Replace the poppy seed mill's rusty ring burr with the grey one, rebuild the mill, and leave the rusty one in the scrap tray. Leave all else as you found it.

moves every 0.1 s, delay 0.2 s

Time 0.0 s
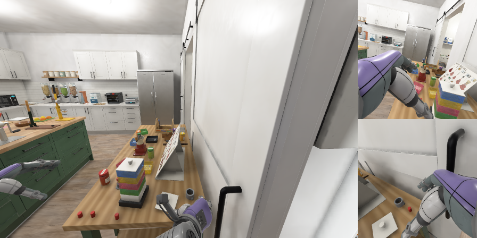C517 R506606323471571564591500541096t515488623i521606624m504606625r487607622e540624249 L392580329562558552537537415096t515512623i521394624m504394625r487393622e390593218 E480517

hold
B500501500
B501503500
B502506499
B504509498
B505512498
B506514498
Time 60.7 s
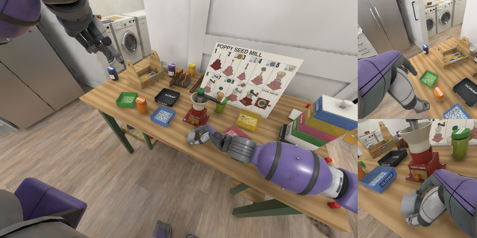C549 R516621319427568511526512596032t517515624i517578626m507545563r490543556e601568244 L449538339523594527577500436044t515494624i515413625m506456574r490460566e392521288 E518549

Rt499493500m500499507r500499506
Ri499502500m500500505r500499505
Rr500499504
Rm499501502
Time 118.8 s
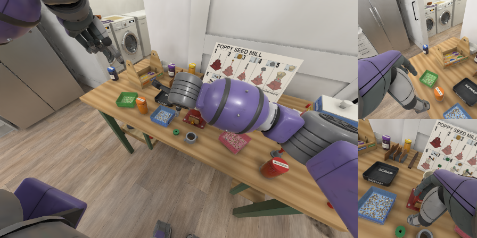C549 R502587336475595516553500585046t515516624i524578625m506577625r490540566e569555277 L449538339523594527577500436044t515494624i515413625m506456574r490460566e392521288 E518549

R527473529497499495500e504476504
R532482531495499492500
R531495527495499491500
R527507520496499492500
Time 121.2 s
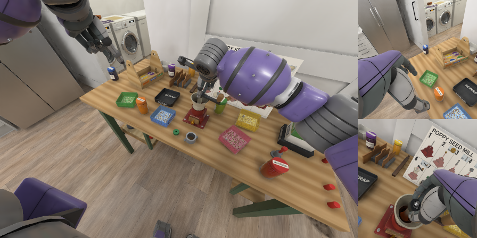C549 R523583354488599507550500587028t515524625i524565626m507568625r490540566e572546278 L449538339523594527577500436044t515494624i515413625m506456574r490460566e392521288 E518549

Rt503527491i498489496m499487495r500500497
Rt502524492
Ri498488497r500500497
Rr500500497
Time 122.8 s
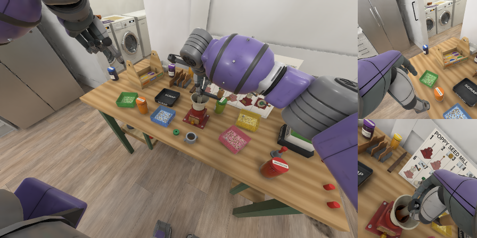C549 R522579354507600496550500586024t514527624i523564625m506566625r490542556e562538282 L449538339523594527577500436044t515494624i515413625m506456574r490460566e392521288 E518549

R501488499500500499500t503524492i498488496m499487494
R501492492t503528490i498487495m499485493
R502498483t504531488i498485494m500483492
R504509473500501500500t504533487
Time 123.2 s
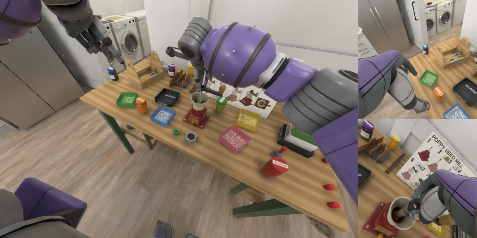C549 R522575354508600496550499587023t514527624i524564625m506566625r490543555e561536283 L449538339523594527577500436044t515494624i515413625m506456574r490460566e392521288 E518549

R505520466499502500500
R505530464499503500500i497485495e521519491
R504536464500503500500e520516490
R504538465500504500500e517511491
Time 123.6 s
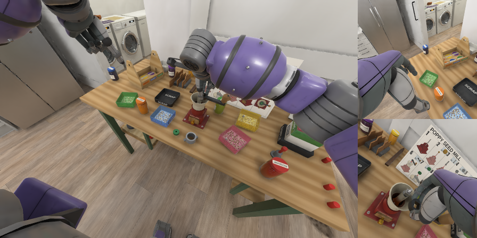C549 R524580342508600496552499586023t514527624i525564624m507566625r490543555e568540280 L449538339523594527577500436044t515494624i515413625m506456574r490460566e392521288 E518549

R504539466499504500500e514514491
R504540467499504500500e511521490
R504539467499504500500e510524489
R504538467499503500500e508524488
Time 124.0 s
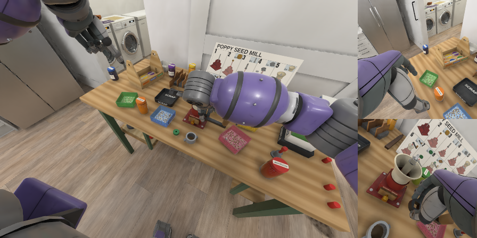C549 R526598325507600496557499582023t514527624i524564625m507566625r490543555e577549275 L449538339523594527577500436044t515494624i515413625m506456574r490460566e392521288 E518549

R503540467499502500500e507525487
R503537475500502500500e504521489
R502535484499502500500t506533487e500519492
R501527492e498514495
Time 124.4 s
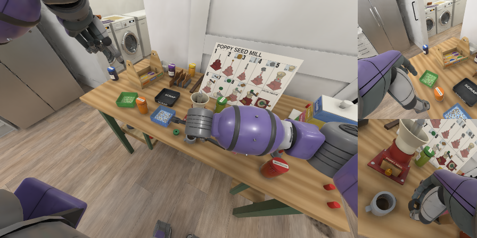C549 R527613313506600496560500580023t514527624i524564625m507566625r490543555e580557271 L449538339523594527577500436044t515494624i515413625m506456574r490460566e392521288 E518549

R500517498e498508497
R500508500
hold
hold
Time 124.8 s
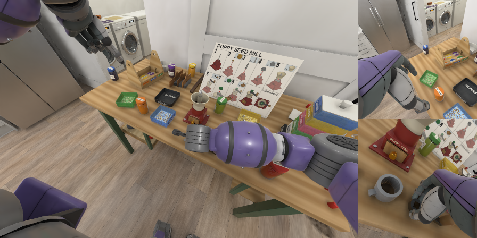C549 R527623310506600495561500579023t515527624i524564625m507566625r490543555e579563268 L449538339523594527577500436044t515494624i515413625m506456574r490460566e392521288 E518549

hold
R500500500501500500500t502521494i498491497m499489496
Rt500504499i500498499m500498499
Rt500499500i500501500m500501500
Rt500499500i500501500m500502500
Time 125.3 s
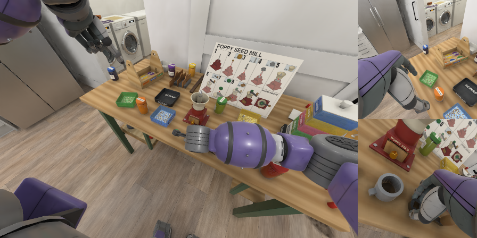C549 R527623310506600496561500579023t515527624i524564625m507566625r490543555e579563268 L449538339523594527577500436044t515494624i515413625m506456574r490460566e392521288 E518549

Rt500499500i500502500m500502500
Rt500498500i500502500m500502500
Rt500493500i500508500m500507500r500499503
Rt500488500i499513501m500512500r500499505
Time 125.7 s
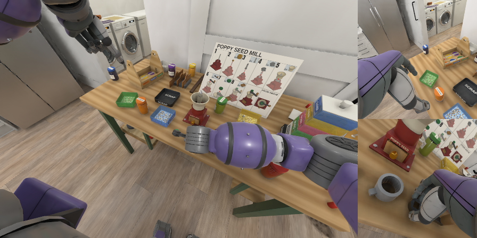C549 R527623310506600496561499579029t515524624i525567625m507569625r490543555e579563268 L449538339523594527577500436044t515494624i515413625m506456574r490460566e392521288 E518549

Rt500485500i499517500m500516500r500499506
Rt500484500i500520500m500517500r500499506
Rt500483500i500523499m500517500r500499505
Rt500483500i500515500m500517500r500499504
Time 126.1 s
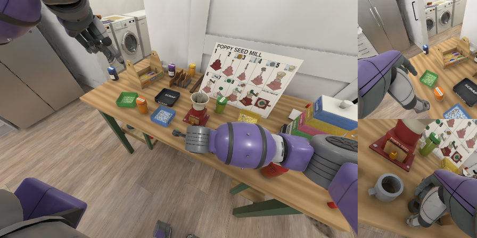C549 R527623310506600496561499579057t515511624i524582625m507583625r490542561e579563268 L449538339523594527577500436044t515494624i515413625m506456574r490460566e392521288 E518549

Rt500487499i500510500m500513500
Rt500493499
hold
hold
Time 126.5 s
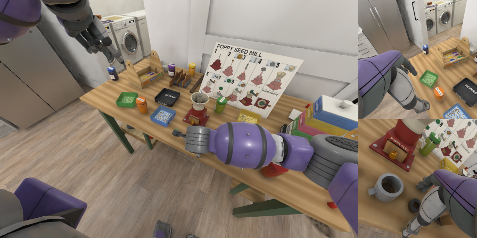C549 R527623310506600496561499579096t515492624i524603625m507603625r490540566e579563268 L449538339523594527577500436044t515494624i515413625m506456574r490460566e392521288 E518549

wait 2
R500497500
R500491500
R500485501
R500480503501501501500
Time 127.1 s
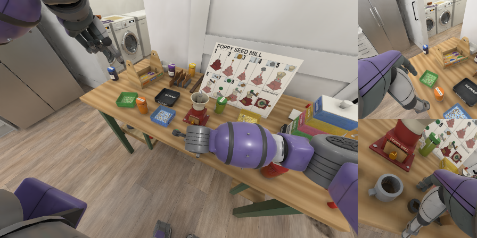C549 R527623310506600496561499579096t515490624i524604625m507604625r490540566e579563268 L449538339523594527577500436044t515494624i515413625m506456574r490460566e392521288 E518549

R500478507502501502500
R501477512502502503500e503487504
R502477517503502503500e503486505
R503476521504503504500e503487503
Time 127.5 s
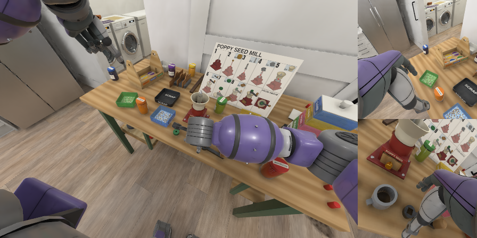C549 R527614312504600498562499579096t515490624i524604625m507604625r490540566e581560269 L449538339523594527577500436044t515494624i515413625m506456574r490460566e392521288 E518549

R504477521504503504500
R505475522505503505500
R505478521505504506500
R505476522506504506500
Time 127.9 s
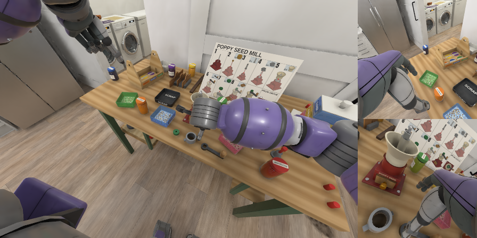C549 R529603322498600504565499576096t515490624i524604625m507604625r490540566e582554270 L449538339523594527577500436044t515494624i515413625m506456574r490460566e392521288 E518549

R504477521506504506500
R503478521506504506500
R500479522506504506500e499490504
R498480524506504506500
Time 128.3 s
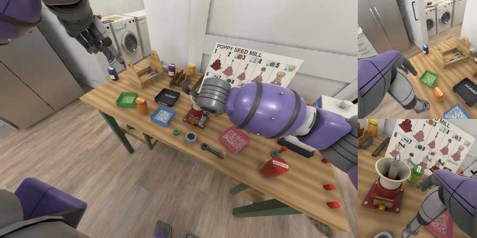C549 R530594331490599512569499572096t515490624i524604625m507604625r490540566e584552270 L449538339523594527577500436044t515494624i515413625m506456574r490460566e392521288 E518549

R495482525506504505500
R493485527505503505500
R490489526504503504500
R490494524503502503500
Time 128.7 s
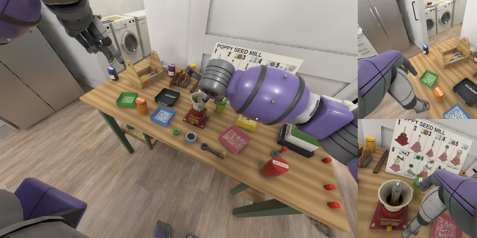C549 R528585341483596521574499568096t515490624i524604625m507604625r490540566e582548272 L449538339523594527577500436044t515494624i515413625m506456574r490460566e392521288 E518549

R490498521503502503500
R492502516503502502500
R494507510502501501500
R497515505501500501500
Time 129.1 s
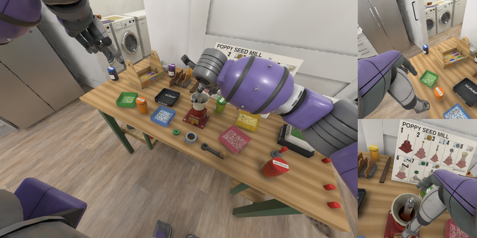C549 R524583352479594526576499565096t515490624i524604625m507604625r490540566e574548276 L449538339523594527577500436044t515494624i515413625m506456574r490460566e392521288 E518549

R499519502e500507498
R500519500
R500514500
hold
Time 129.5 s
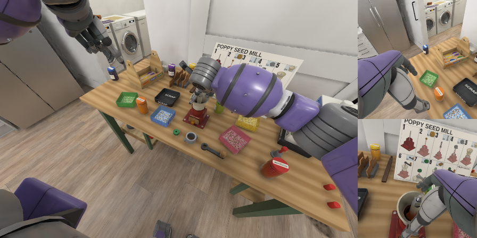C549 R523590354478594527576499565096t515490624i524604625m507604625r490540566e573551276 L449538339523594527577500436044t515494624i515413625m506456574r490460566e392521288 E518549

R500501500
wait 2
Rt500506501i500495501m500496500
Rt500512501i500489501m500490500
Rt500513500i500488500m500488500
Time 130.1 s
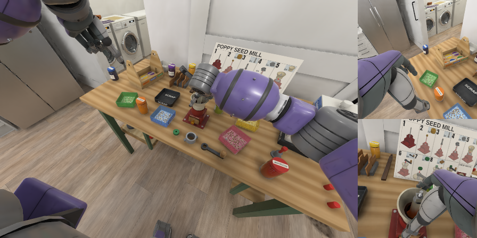C549 R523592354478594526576499565096t515490624i524603625m507604625r490540566e573552276 L449538339523594527577500436044t515494624i515413625m506456574r490460566e392521288 E518549

Rt500510500i500491499m500488500
Rt500496500i500505500m500488500
Rt500506501i499498501m500499500
Rt501528499i499486501m499492499r500500498
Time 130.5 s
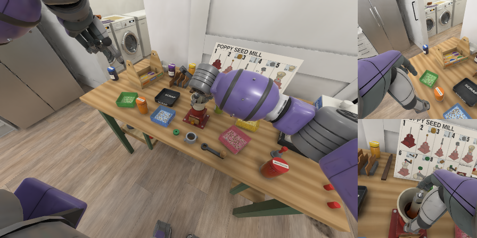C549 R523592353478594526576500565076t515501624i524593625m507590625r490540566e573552276 L449538339523594527577500436044t515494624i515413625m506456574r490460566e392521288 E518549

Rt503549492i498474499m499483497r500500497
Rt504554487i498472498m499476495
Ri498472499r500500497
Rt503549488i499471499r500500497
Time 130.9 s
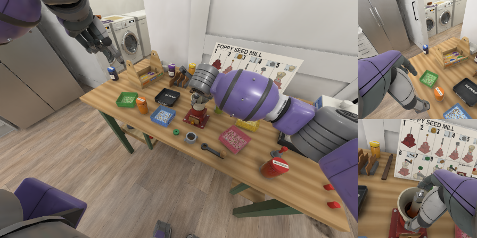C549 R523593353478594526576500565071t515506625i523594625m506589625r490540564e573552276 L449538339523594527577500436044t515494624i515413625m506456574r490460566e392521288 E518549

R502498501t503548489m500475495
Rr500500497
hold
R502496501
R502494501m499476495r500501498
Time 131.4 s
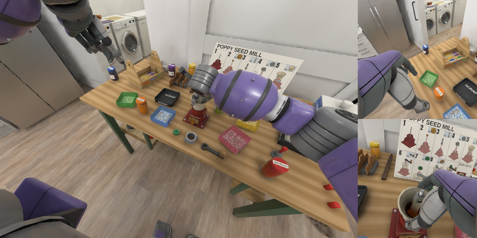C549 R523593353479594527576499565070t515506624i524594625m506589625r490540560e573552276 L449538339523594527577500436044t515494624i515413625m506456574r490460566e392521288 E518549

R502493501
R502491501
R502488501r500501499
R502486501
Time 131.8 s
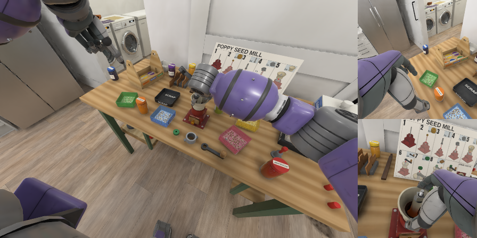C549 R523592353479594526576499565070t515506624i524594625m506589625r490541557e572552276 L449538339523594527577500436044t515494624i515413625m506456574r490460566e392521288 E518549

R502493500
R500495500r499501499
R500494500
R499493500
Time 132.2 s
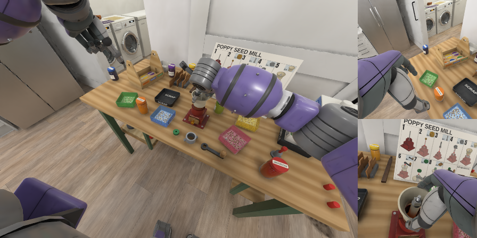C549 R523588354478594527576499565070t514507624i524594625m506589625r490542556e573550276 L449538339523594527577500436044t515494624i515413625m506456574r490460566e392521288 E518549

R500492500
R500492500
R500493500
R500495500
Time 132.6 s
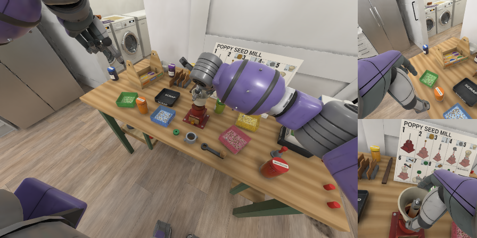C549 R523585354478594526576500565070t514507624i524594625m506589625r489543556e573549277 L449538339523594527577500436044t515494624i515413625m506456574r490460566e392521288 E518549

hold
hold
hold
R500494500t504545490i498473499m500477495
R500487500t504541493i498476500m500479496e501491502
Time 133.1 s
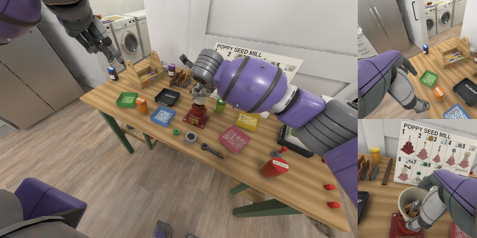C549 R523584354478594526576500565070t514507624i524594625m506589625r489543556e573548277 L449538339523594527577500436044t515494624i515413625m506456574r490460566e392521288 E518549

R499477500t504537494i498477500m500481496e501485503
R500471500t504535495i498478500m499482497e500483503 L501500500
R500467500t503533496i499479500m499483497 L505503501500501500500
R501469500t502532496m500484497 L512507503500502500500
